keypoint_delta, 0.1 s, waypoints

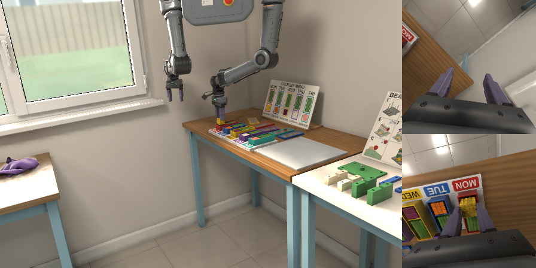R 68 508 1905, 0 100 0, -45 0 89, 34. L -192 406 2031, 0 100 0, -92 0 39, 66. Base. Camera 1400, -3 30 95, 100 9 0

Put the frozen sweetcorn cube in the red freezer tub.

R501525500497500504501500496 L500500501500500498500500498 B500500500
